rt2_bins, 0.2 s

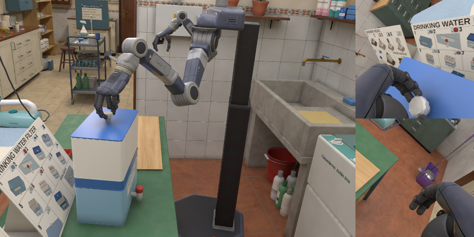R 386 -336 400, 0 0 -100, 94 33 0, 53, tips 15 13 124, 24 81 126, 7 81 125, -10 40 66, -21 39 59. L 347 704 352, 0 -1 -100, -43 -90 1, 27, tips 16 -27 124, 24 -69 125, 6 -68 125, -9 -40 59, -21 -39 54. Base. Camera -23 1652 740, 13 -92 -37, -98 -16 6

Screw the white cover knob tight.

0 128 128 128 128 128 128 115 128 128 128 128 128 128 128 128 128 128 128 128 128 128 128 128 128 128 129 127 43 222 128 128 128 128 128 128 128 128 128 127 127 127 128 128 127 128 128 128
